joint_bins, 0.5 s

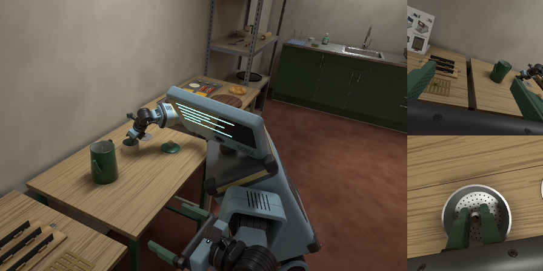R joints 114 63 -77 94 -116 77 53, 626 -440 845, 43 -17 -89, -36 -93 0, 16. L joints 41 61 76 128 -65 88 16, 304 424 1185, 84 -53 -12, -51 -84 16, 110. Torso joints 300. Base. Camera 265 888 1699, -2 -87 -50, -100 -3 9

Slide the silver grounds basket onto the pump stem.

157 126 129 125 150 145 101 0 129 130 128 127 128 127 129 255 126 128 128 128
